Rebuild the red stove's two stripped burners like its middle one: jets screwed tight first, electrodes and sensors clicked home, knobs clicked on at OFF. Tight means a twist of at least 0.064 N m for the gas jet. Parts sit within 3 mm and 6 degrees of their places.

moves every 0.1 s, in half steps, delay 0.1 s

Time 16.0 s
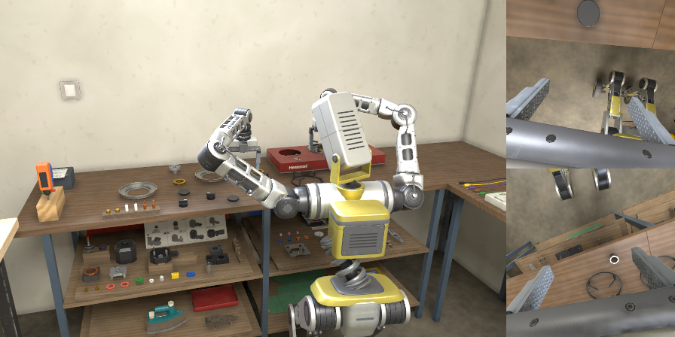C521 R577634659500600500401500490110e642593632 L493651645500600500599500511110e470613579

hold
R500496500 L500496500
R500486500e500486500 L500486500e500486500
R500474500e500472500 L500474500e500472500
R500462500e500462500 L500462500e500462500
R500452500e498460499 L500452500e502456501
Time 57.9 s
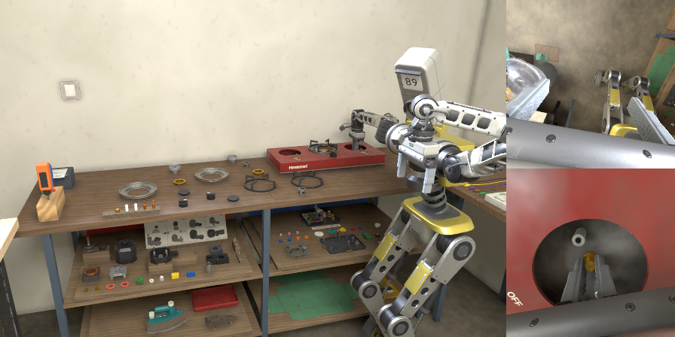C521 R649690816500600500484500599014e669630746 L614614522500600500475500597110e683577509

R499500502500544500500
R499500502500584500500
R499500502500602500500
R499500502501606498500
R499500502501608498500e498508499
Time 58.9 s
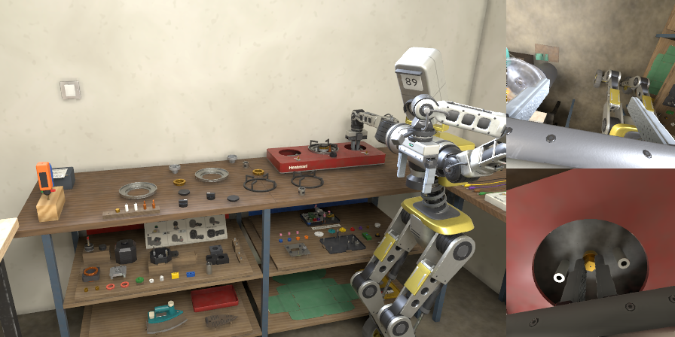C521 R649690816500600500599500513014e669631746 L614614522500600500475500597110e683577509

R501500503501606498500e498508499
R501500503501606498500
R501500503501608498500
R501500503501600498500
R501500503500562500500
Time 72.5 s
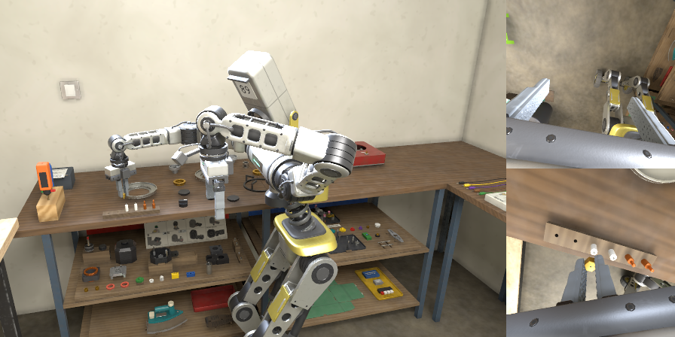C521 R375676639500600500570500571013e438620669 L481615485500600500473500596110e548577473

B441500499
B439500498
B440500498
B445500499
B453500499
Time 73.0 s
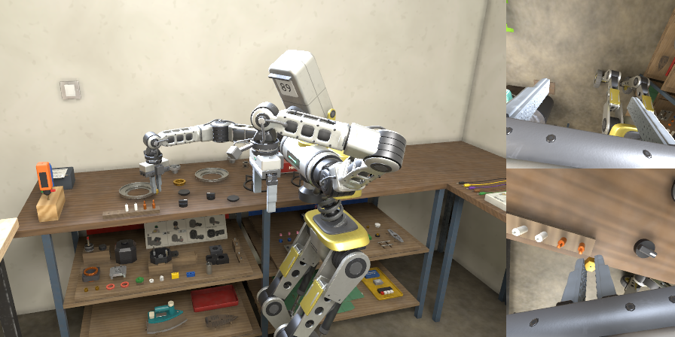C521 R407676648500600500571500571013e469620678 L512614494500600500474500596110e577577481

B464500499
B477500499
B490500500
hold
hold
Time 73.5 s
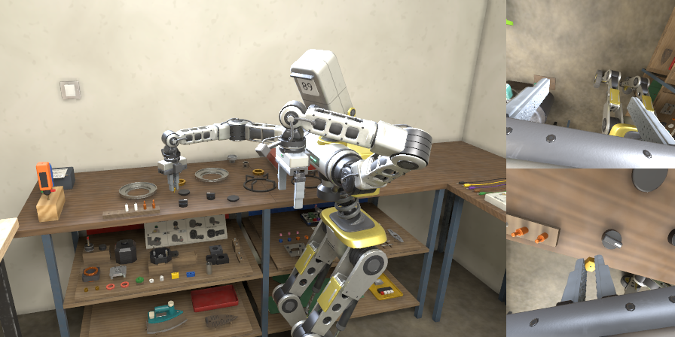C521 R421676652500600500571500570013e486620683 L525614498499600500474500597110e594577486

hold
hold
hold
hold
R520500521500492500500
R541498543500484500500
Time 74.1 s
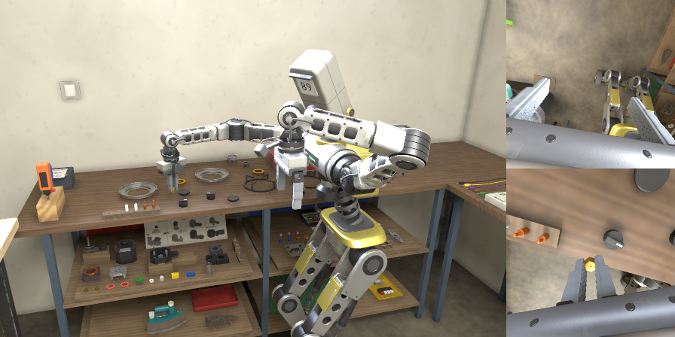C521 R421676652500600500570500571013e486620683 L525614498500600500474500597110e594577486

R559498563500478500500
R569498572498472499500
R575498578498470499500
R578498581501470498500
R578498581501470498500
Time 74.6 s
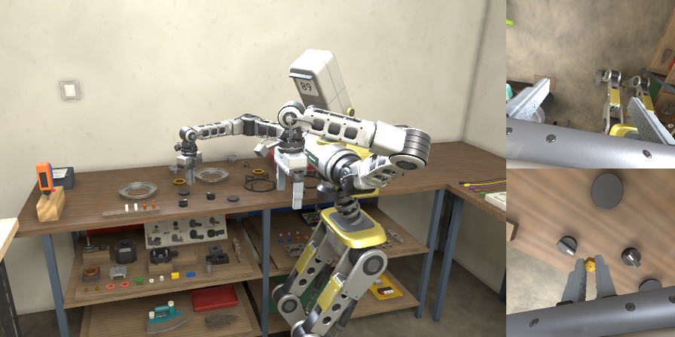C521 R439676671499600500552501586013e500620704 L525614498500600500474500597110e594577486

R576498579501470498500
R575498578498470499500
R575498578498470499500
R575498581501470498500
R575498581501470498500
